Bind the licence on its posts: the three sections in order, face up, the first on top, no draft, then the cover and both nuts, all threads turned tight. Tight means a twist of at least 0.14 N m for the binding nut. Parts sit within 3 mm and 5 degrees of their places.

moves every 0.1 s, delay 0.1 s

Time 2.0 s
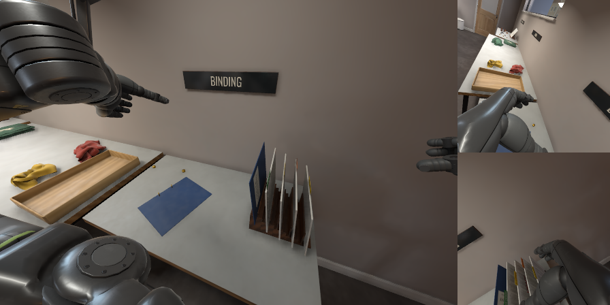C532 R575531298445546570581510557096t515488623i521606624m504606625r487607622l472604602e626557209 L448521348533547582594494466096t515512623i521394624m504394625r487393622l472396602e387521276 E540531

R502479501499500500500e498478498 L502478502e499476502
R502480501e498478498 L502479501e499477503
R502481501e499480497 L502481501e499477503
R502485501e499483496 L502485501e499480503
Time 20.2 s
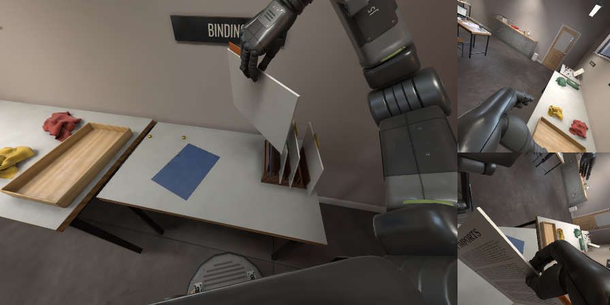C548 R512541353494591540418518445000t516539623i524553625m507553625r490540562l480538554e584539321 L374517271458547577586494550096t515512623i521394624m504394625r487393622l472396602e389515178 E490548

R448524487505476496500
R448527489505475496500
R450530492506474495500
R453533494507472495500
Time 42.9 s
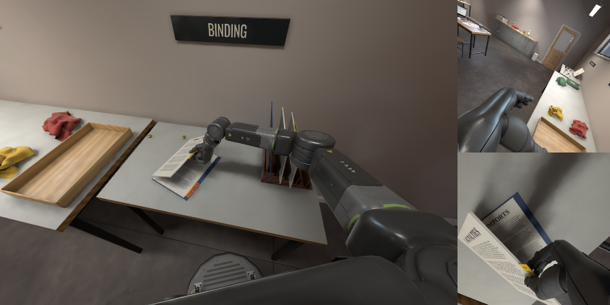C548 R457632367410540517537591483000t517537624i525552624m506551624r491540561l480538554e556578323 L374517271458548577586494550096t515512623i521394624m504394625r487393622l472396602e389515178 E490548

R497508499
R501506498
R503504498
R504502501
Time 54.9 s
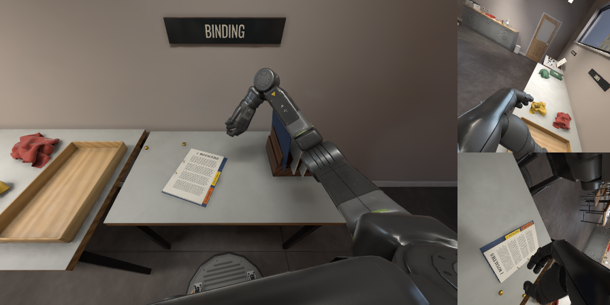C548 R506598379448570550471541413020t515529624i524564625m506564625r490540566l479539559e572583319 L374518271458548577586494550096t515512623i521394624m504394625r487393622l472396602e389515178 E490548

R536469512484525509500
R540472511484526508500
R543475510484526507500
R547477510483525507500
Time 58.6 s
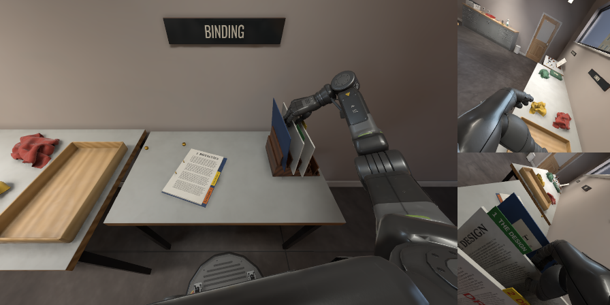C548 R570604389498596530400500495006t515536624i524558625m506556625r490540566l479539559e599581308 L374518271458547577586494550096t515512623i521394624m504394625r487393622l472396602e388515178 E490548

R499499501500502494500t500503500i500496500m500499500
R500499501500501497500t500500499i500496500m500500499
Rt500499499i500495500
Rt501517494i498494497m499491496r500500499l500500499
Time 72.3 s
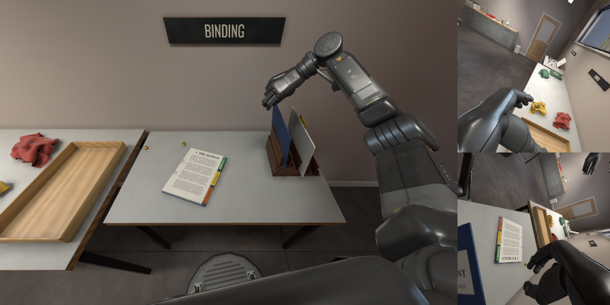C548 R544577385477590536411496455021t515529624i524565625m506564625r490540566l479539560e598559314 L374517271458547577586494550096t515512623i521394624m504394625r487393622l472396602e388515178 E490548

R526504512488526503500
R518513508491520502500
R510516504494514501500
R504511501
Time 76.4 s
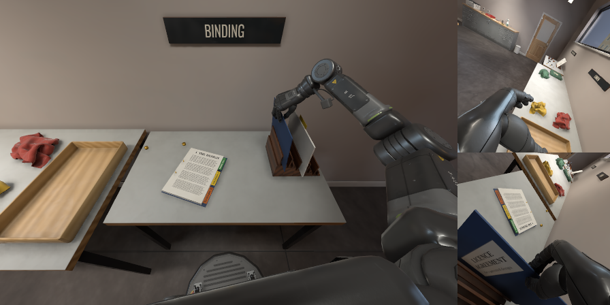C548 R557598389510595529401511497000t515539624i523551626m506551625r490540565l478539558e603563310 L374517271458547577586494550096t515512623i521394624m504394625r487393622l472396602e388515178 E490548

Rt505533482
hold
hold
hold
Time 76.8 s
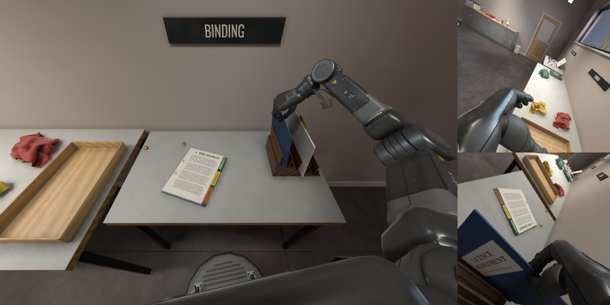C548 R557598389509595529401511497000t516539623i525551625m507551624r490540563l479538554e603563310 L374517271458547577586494550096t515512623i521394624m504394625r487393622l472396602e388515178 E490548

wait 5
R498490500
R497479499
R495468500
R494462500
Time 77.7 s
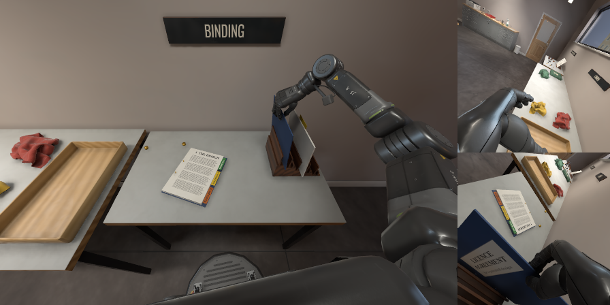C548 R556592389509595529401511497000t516539623i525551625m507551624r490540563l479538554e603561311 L374517271458547577586494550096t515512623i521394624m504394625r487393622l472396602e388515178 E490548

R492460500500499499500
R489462499500496497500
R475475496500488493500
R459491493501481490500
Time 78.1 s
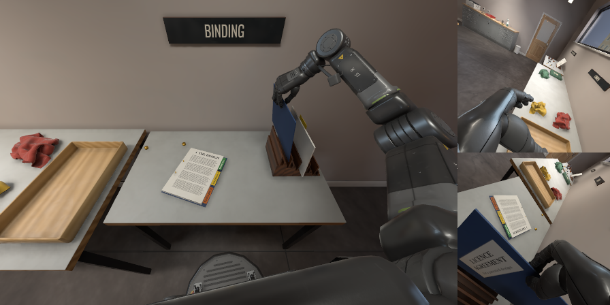C548 R551578389511595530402515491000t516539623i525551625m507551624r490540563l479538554e598554315 L374517271458547577586494550096t515512623i521394624m504394625r487393622l472396602e388515178 E490548

R448507490502477489500
R445517488503476489500
R447525486504475489500
R449527485505475490500
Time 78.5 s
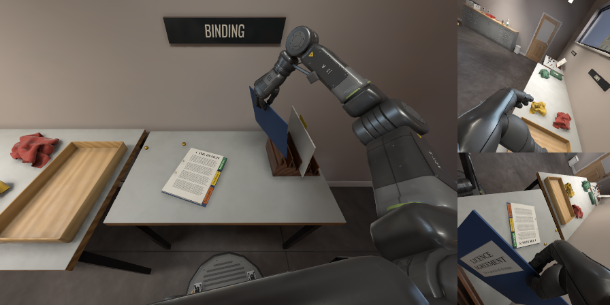C548 R531584384514591538413530461000t516539623i525551625m507551624r490540563l479538554e587555321 L374517271458548577586494550096t515512623i521394624m504394625r487393622l472396602e389515178 E490548

R451528485506473491500
R452527484507472491500
R455527483507471491500
R459525483508471492500
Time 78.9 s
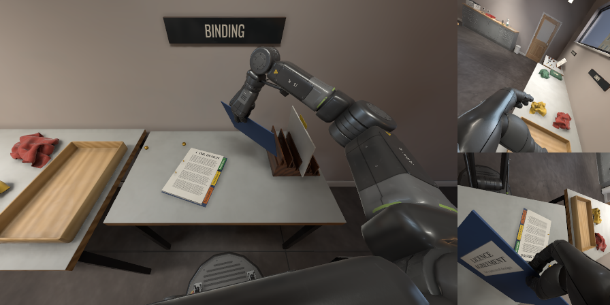C548 R512595379509586550437544436000t516539623i525551625m507551624r490540563l479538554e576558324 L374517271458548577586494550096t515512623i521394624m504394625r487393622l472396602e389515178 E490548

R463524484509470493500
R468522484509470494500
R471520485509470495500
R474518485510470496500
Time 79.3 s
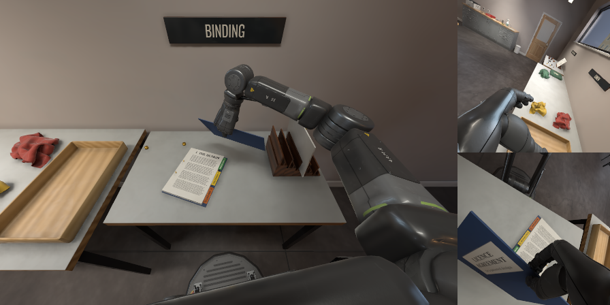C548 R497603373494579561471557423000t516539624i525551625m507551624r490540563l479538554e569562326 L374517271458548577586494550096t515512623i521394624m504394625r487393622l472396602e389515178 E490548

R478516486510470497500
R481515487510470498500
R484514488510470499500
R485513489510470500500
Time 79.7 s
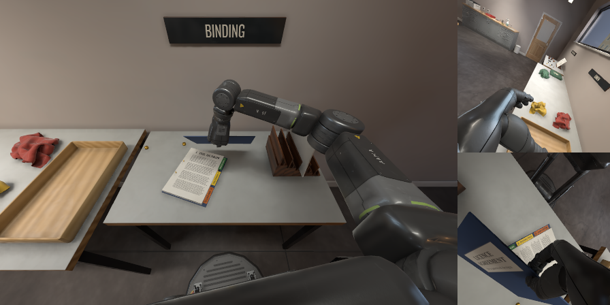C548 R488610368470571564504568427000t516539624i525551625m507551624r490540563l479538554e567565326 L374517271458548577586494550096t515512623i521394624m504394625r487393622l472396602e389515178 E490548

R488512490510470501500
R489512490510470502500
R491512492509470503500
R492512493509469503500
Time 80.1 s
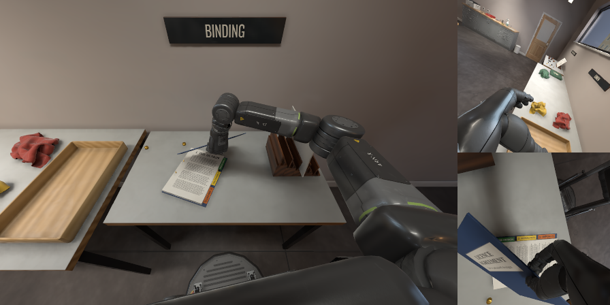C548 R482614364444562555530577444000t516539624i525551625m507551624r490540563l479538554e570568325 L374517271458548577586494550096t515512623i521394624m504394625r487393622l472396602e389515178 E490548

R493513494508469504500
R493513495508470505500
R494516497507470506500
R494519499507470507500
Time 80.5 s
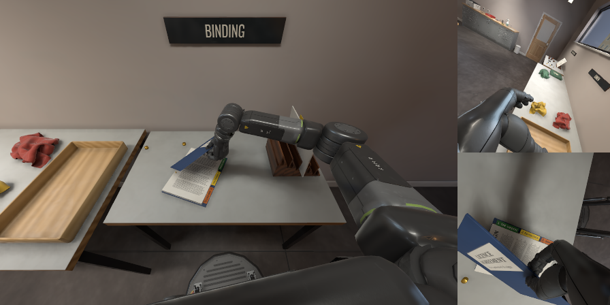C548 R478620361422553533543584467000t516539624i525551625m507551624r490540563l479538554e574572323 L374517271458548577586494550096t515512623i521394624m504394625r487393622l472396602e389515178 E490548

R494523500506471507500
R493524501504474506500
R494522503503480505500
R494519503502486503500
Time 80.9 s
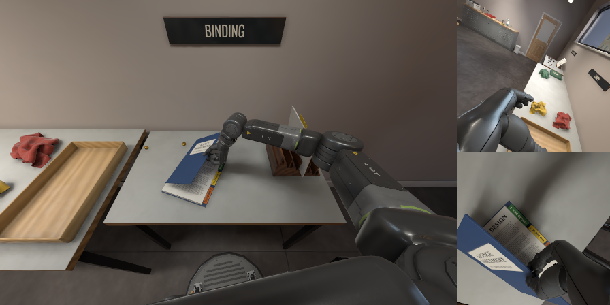C548 R474629360411545506544589488000t516539624i525551625m507551624r490540563l479538554e573579321 L374517271458547577586494550096t515512623i521394624m504394625r487393622l472396602e389515178 E490548

R497511502502493502500
R499504500501497501500
hold
hold
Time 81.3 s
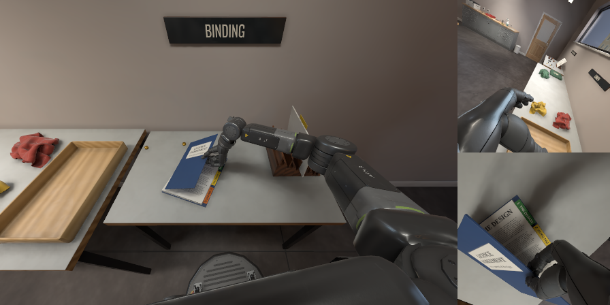C548 R473632360410544501544590492000t516539624i525550625m507551624r490540563l479538554e571580321 L374517271458548577586494550096t515512623i521394624m504394625r487393622l472396602e389515178 E490548

hold
hold
hold
R502498501
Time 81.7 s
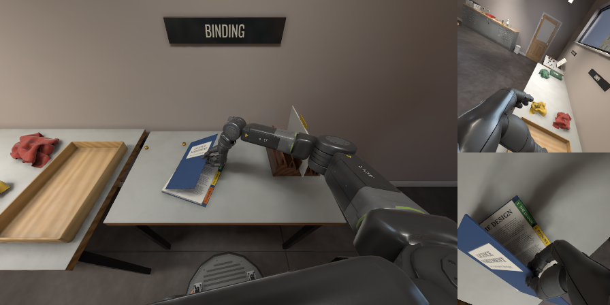C548 R473632360410544501544590492000t516539624i525550625m507551624r490540563l479538554e571580321 L374517271458548577586494550096t515512623i521394624m504394625r487393622l472396602e389515178 E490548

hold
hold
hold
R498502500497501502500
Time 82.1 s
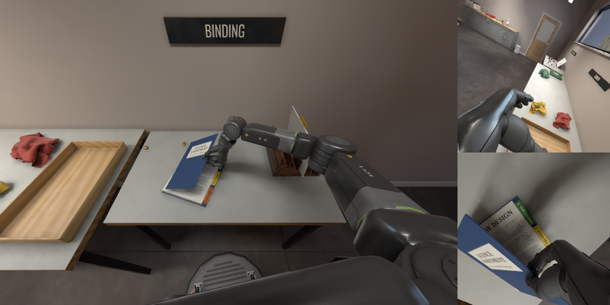C548 R474632361410544501544590492000t516539624i525550625m507551624r490540563l479538554e571580321 L374517271458548577586494550096t515512623i521394624m504394625r487393622l472396602e389515178 E490548

R495505500494502503500
R493509500493503503500
R493510500493503502500
R495510499
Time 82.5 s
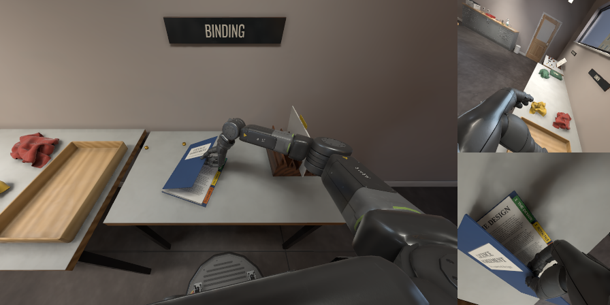C548 R471635360409541500541590482000t516539624i525550625m507551624r490540563l479538554e568583320 L374517271458548577586494550096t515512623i521394624m504394625r487393622l472396602e389515178 E490548

R497509499498501501500
R500507498
R502506498
R503504500
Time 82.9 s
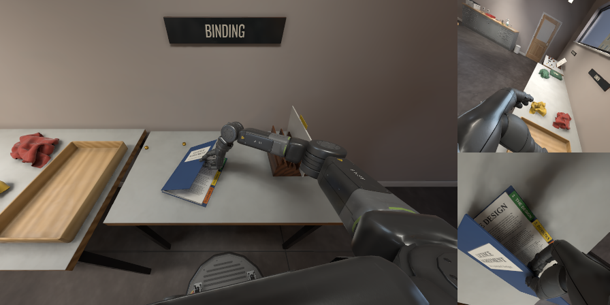C548 R470638360409541500540590481000t516539624i525550625m507551624r490540563l479538554e567584320 L374517271458548577586494550096t515512623i521394624m504394625r487393622l472396602e389515178 E490548

R504503503
R504501505
R503500506
R502500505
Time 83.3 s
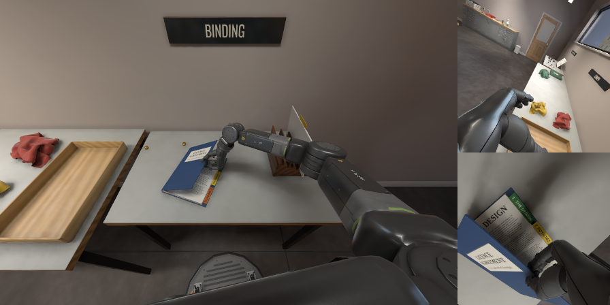C548 R471639361409541500540590481000t516539624i525550625m507551624r490540563l479538554e567585320 L374517271458548577586494550096t515512623i521394624m504394625r487393622l472396602e389515178 E490548

R502501504
R501501500
R499501496
R499501494
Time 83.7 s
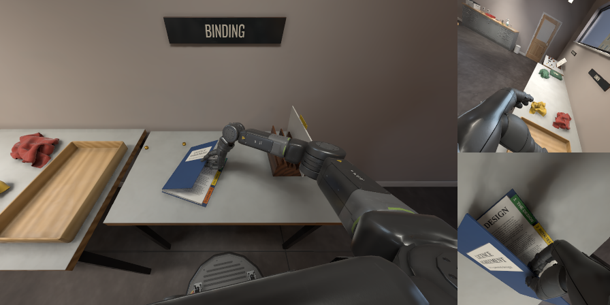C548 R471640362409541500540590481000t516539624i525550625m507551624r490540563l479538554e566585320 L374517271458547577586494550096t515512623i521394624m504394625r487393622l472396602e389515178 E490548

R500501495
R501502498
R503503500
R504507500500500501500
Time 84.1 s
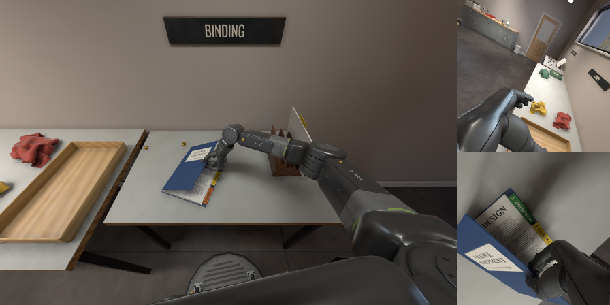C548 R471641361409541501540590481000t516539624i525550625m507551624r490540563l479538554e567585319 L374517271458548577586494550096t515512623i521394624m504394625r487393622l472396602e389515178 E490548

R506510499
R507512498501500502500
R506513498
R506513499501500502500
